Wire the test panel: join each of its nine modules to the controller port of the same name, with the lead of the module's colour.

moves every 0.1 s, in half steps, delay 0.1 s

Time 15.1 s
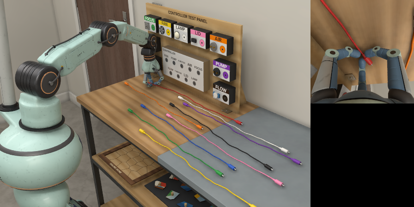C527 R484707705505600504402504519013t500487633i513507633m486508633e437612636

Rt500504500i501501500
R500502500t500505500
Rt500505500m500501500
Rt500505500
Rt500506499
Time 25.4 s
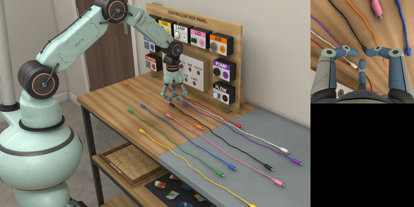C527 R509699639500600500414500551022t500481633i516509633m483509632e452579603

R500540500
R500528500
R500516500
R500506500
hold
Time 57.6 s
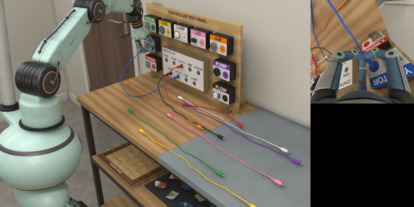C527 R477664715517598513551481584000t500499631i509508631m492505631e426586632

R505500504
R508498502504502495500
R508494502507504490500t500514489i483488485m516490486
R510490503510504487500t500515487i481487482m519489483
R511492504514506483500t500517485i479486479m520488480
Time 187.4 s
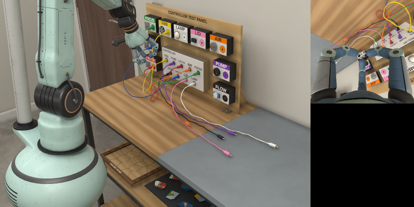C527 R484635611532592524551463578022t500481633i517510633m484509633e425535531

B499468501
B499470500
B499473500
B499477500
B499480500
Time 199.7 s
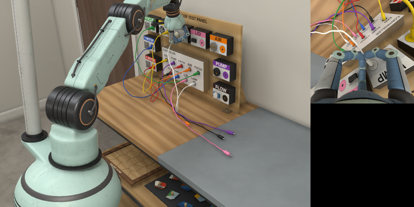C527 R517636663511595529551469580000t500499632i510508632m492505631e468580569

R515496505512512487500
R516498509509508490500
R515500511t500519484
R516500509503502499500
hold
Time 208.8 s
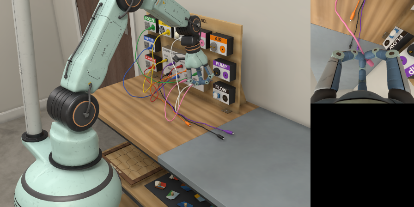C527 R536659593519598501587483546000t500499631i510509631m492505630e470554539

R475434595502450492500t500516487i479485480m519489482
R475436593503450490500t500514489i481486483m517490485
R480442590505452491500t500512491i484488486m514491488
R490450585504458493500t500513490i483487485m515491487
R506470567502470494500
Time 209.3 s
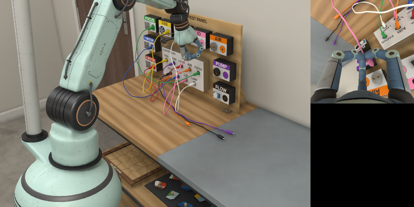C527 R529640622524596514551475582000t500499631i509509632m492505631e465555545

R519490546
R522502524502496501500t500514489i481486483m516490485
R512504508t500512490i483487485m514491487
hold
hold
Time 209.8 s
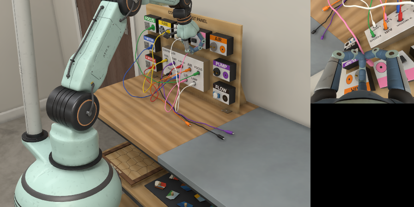C527 R532638630523596517542474587000t500499631i509509632m492505631e468560550

hold
hold
R497492518499506504500
R494484534498510508500
R495488530496508507500
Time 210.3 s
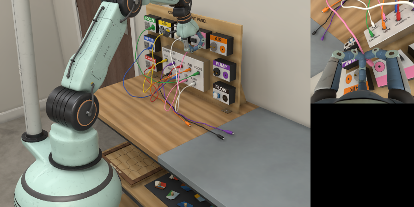C527 R532637633522596516545475586000t500499631i509509632m492505631e468561552

R498494518496504505500
R505500510
R510504507
R511506505
R510504503
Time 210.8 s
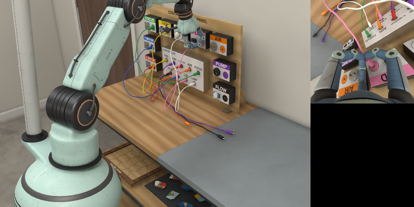C527 R533636637519597514548478585000t500499631i509509632m492505631e471568557

R510504503
R508502502
R507502504
R507498504503502499500
R509496505506504495500t500514489i481486483m517490485
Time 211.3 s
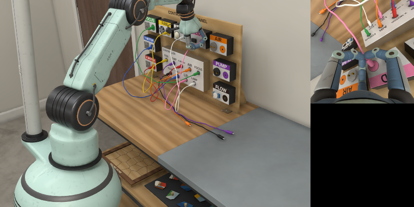C527 R535637638519597514548478585000t500499631i510509632m492505631e472570558

R509494505509506492500t500516486i479485480m518489482
R510492503512508489500t500518484i477484477m520488479
R513492506513508485500
R515494507512508487500
R516496509509506492500t500518485
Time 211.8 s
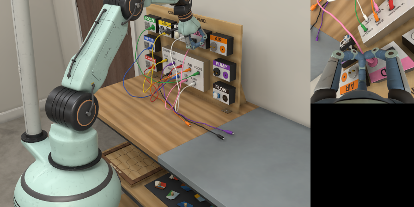C527 R536635638528594520551468580000t500498631i509508632m493504631e469565555

R514500509
R510500507503502499500
R511500505
hold
Rm519489479
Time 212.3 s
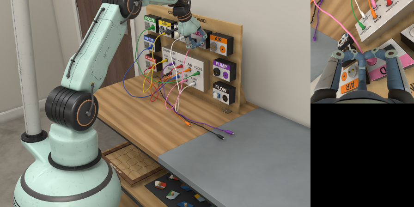C527 R536635639532592523552463577000t500498631i509508632m493504631e469563554

R508500502t500510490i484488484m513493486
R506500500t500495498i496496495m501500496
R504500499t500484502i506501500m492505501
Rt500483503i507503501m491507502
R497496495t500484503i506505501
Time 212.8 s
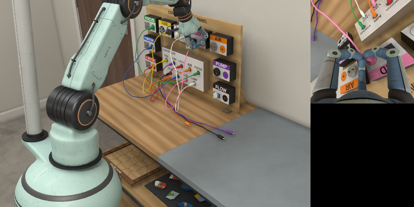C527 R537635639532592523552462577004t500493630i512506631m492504629e468563554

R495492496t500492501i504504501
R488486492t500499500i501501501m498501501
R479482485498502499500t500503500
R470482470497510501500i499499500
R463492457498522506500
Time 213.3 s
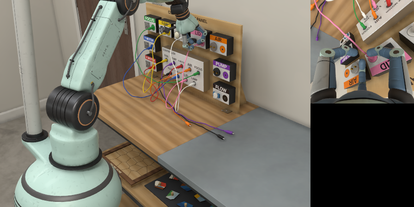C527 R534632636532592522553463576023t500480633i517510633m484509632e466560551

R468520448496540511500
R478552443495556515500
R485576441495566517500
R487586440496572520500
R490588438500574521500
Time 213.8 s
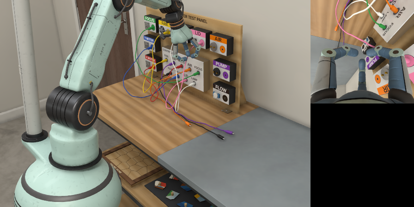C527 R526643621527596505586473544022t500481633i517510633m484509632e464556548

R491588436502574521500
R491588436504574520500
R491588436507574519500
R491588436509572518500
R491586441510568516500
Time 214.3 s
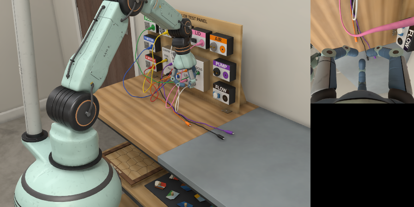C527 R523668603509600497597491476022t500481633i517510633m484509632e470560548

R493572456507548513500
R495554475504528508500
R499530489
R499510497502504501500
hold
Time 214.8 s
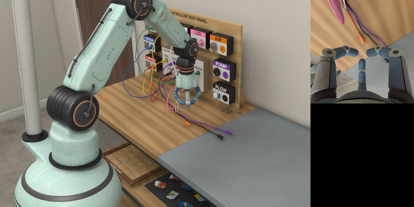C527 R521683594500600500584500446022t500481633i517510633m484509632e476563547

hold
R498522508498500499500
R493546515498504499500
R491570522500508500500
R488582524500508500500
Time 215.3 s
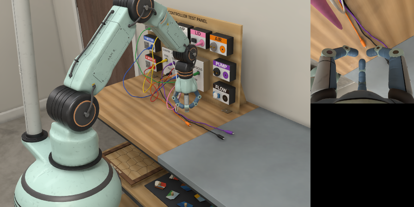C527 R520690597500600500582500443022t500481633i517510633m484509632e477566549

R491576514
R498558506
R500542500
R500528500
R500516500
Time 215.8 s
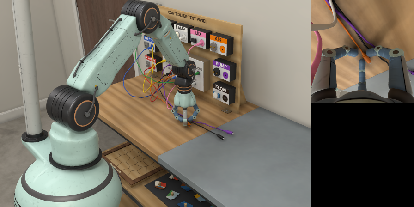C527 R519706599500600500581500441022t500481633i517510633m484509632e482577557

hold
hold
R498504499t500505499i497498501m504498500
hold
Rt500505500i500499501m504498500
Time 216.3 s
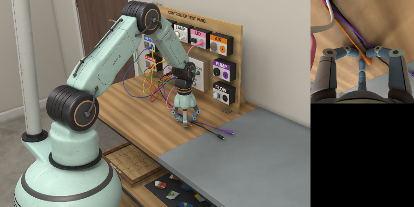C527 R519707599501600500581499441020t500482633i516509631m484509632e482578557

Rt500504500i502501501m504498500
Rt500504500m504498500
Rt500504500m504498500
Rt500504500m505498500
Rt500504500m505497500
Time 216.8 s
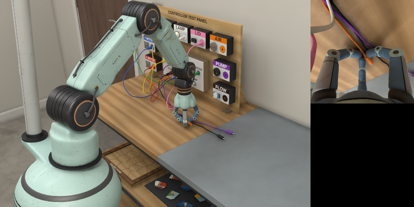C527 R519707599501600500581499441010t500490632i516510631m490505633e482578557

Rt500505500m500500499
Rt500505500m499501499
Rt500505500
Rt500505500
R499504497t500505495i494496497m508494494
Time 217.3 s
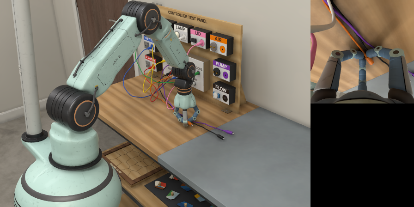C527 R519707599501600500581499441007t500496633i516510631m491506633e482578557

Rt500512489i485490490m518488485
Rt500517483i477486481m524484475
R498502499m524485475
Rm523486476
hold
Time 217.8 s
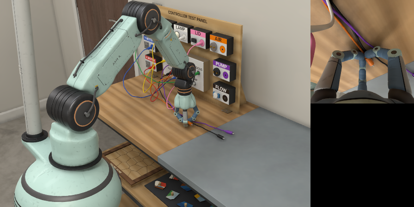C527 R519707599501600500581500441001t500498631i513507630m493505632e482578557

hold
Rt500516485i479488483m523486477
Rt500509490i484491488m517489484
Rt500494498i494497497m503497495
Rt500484502i502502502m492504500
Rt500483502i503503503m491506501
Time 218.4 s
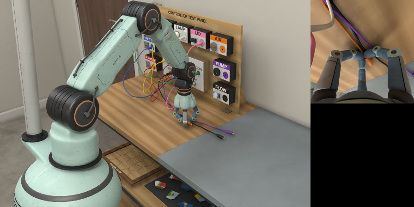C527 R519707599501600500581500441002t500496631i513506630m492504631e482578557

Rt500488502i504504504m492506502
Rt500496500i505504504
Ri506504504m499501501
Ri506504504
R499502504i506505505
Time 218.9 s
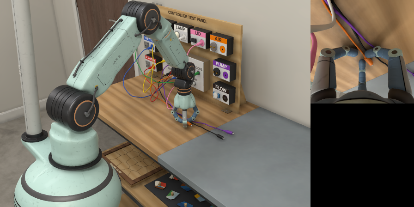C527 R519707599501600500581500441021t500480632i514508630m483510633e482578557

R498502508i507505505
hold
Ri508503505
R499504502
Ri509502506
Rt500505500i502498504m505497500
Ri499497502
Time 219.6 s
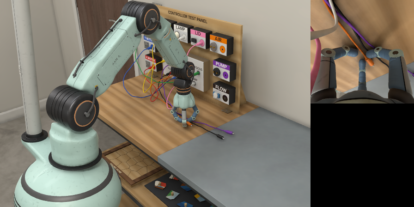C527 R518707600501600500581499441022t500480632i514511631m484510633e482578558

Rt500505500i498496501m505497500
Rt500504500i498496501m505497500
Rt500504500i502498501m505497500
Rt500504500m505497499
Rt500504500m505497499
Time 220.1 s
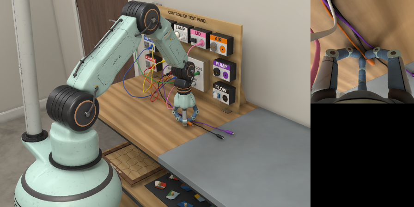C527 R519707600501600500581499441011t500487632i512509632m489506633e482578558

Rt500504500m505497499
Rt500505500i502499501m505498500
Rt500505500m505497500
Rt500506499i502499501m506497499
Rt500507498i502499501
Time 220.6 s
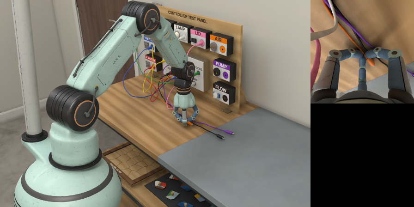C527 R519707600501600500581499441005t500492634i513510631m495504634e482578558

Rt500505498m503497498
Rt500506495i496496498m507494494
Rt500506495i495496497m508493493
Ri496496498m507494494
Ri496497498m508493494
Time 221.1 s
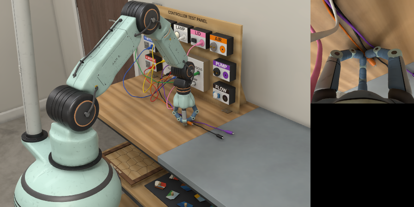C527 R518707600500600500581500441003t500494634i513509631m496505634e482578558

Rt500507495i495496497m509493493
R504494495i494496497
R505482489t500508494i494496496m510492492
R509466471t500508494i493496495m510492491
R513456452i492496495m511492491
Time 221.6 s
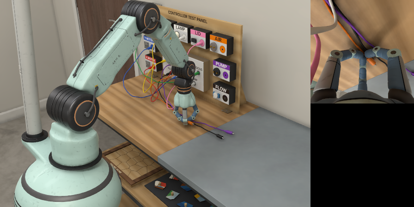C527 R519705599500600500581500441002t500494633i513508632m496504634e482577557

R518454436t500509494m512491490
R518456428t500509493i491495494m512491489
R518456430498498499500t500510493i491495493m513491488
R516454436498494499500i490494493m514490488
R512454447496486499500t500511492i490494492m514490487
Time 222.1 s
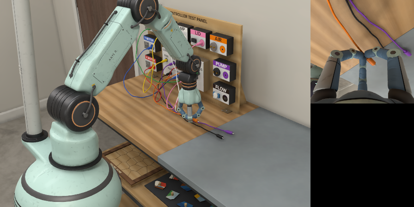C527 R523693583501600500581499442001t500495633i513507632m496504634e480565545

R511452459494478498500i489494492m515489487
R510452469495472496500t500511491i488493491m516489486
R508450473495470496500t500512491i488493490m516489485
R509450471495468496500t500512490i487492489m517488484
R509450471495468496500t500513490
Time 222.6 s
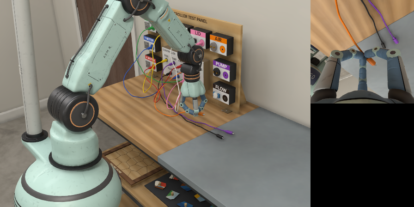C527 R526680572504600497592496460001t500495633i512507632m496504634e476556536

R507460477496474499500i486492489m518488483
R505472485496482499500t500514489i485492488m519487482
R502484492498490499500i485492487m519487481
Rt500515488i484491486m520487480
R501500498m520486480
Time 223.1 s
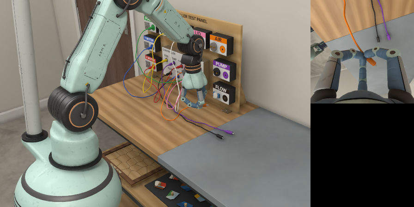C527 R528670566506600495598493480000t500495633i512507632m496504634e471550531

Rt500515487i483491485m521486479
Rt500516487i482490485m521485478
Rt500516486i482490484m522485477
R499500502i481490483m522485476
R507488513499488497500t500517485i481489482m523485475
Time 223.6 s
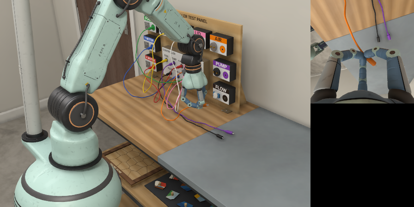C527 R528670566506600495598493481000t500496633i512506632m496504633e471551531

R513476525497472495500t500518485i480489482m523484475
R521460540496456492500t500518484i480489481m524484474
R528450553496442492500i479489480m524484473
R532442560497436491500t500519483i479488480m525483472
R532444560497436489500i478488479
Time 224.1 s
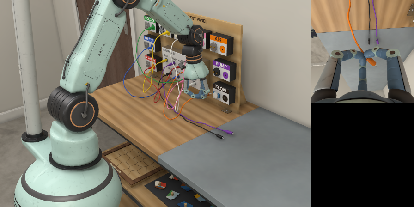C527 R533662574512599496599488512000t500496633i512506632m496504633e469550532

R532444558500436487500
R532442558502434488500
R533442556503434490500
R535446557503436490500
R537454556503444490500
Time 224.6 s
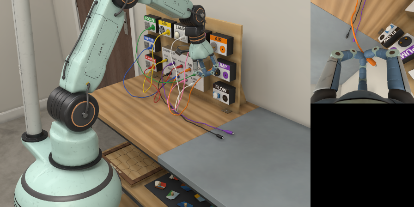C527 R542646591522597506572480566000t500496633i512506632m496504633e468550534

R540464552505452491500
R537482541504470495500
R533500529501488498500
R520506517501496498500
hold
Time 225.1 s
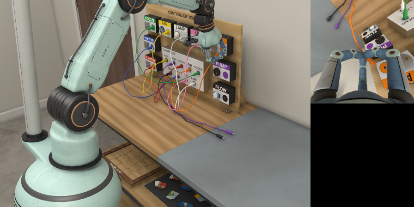C527 R552639603523596516543475587000t500496633i512506632m496504633e474556538

hold
hold
hold
R498492520499512510500
R493482536497522518500
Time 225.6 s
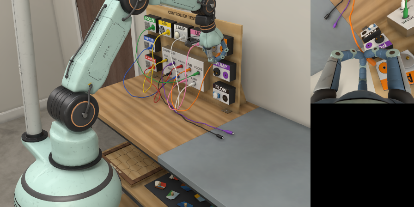C527 R553640604524596517542474587000t500496633i512506632m496504633e474556539

R494486534495520515500
R496492520497512510500
R503498509
R511504505
R513506506
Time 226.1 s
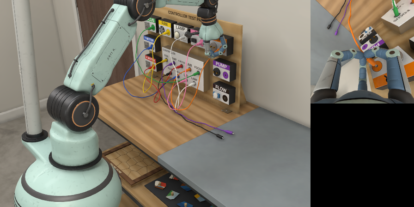C527 R551637610515598511556482581000t500496633i512506632m496504633e479563545

R511506505
R510506503
R508502502
R507500504
R507498504501500498500m525483471
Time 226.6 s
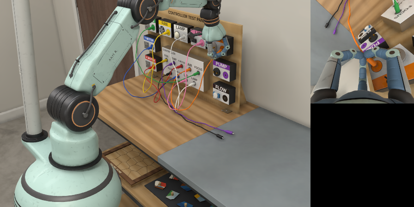C527 R554638611515598511556482581000t500496633i512506632m496504633e481566546

R506490506507500492500
R505480510514500483500
R508476513517502478500t500520482
R512480516516502476500t500520483i479491480m525485473
R512488514512500483500t500517486i481493483m522486477
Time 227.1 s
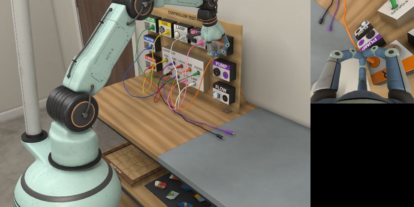C527 R555636612525595519554470579000t500495633i512503632m496503633e477561543

Rt500516489i484496487m519488482
Rt500513491i487498490m517490485
Rt500511493i490500493m513492489
Rt500508496i494502496m510494493
Rt500506497i496504498m507496495
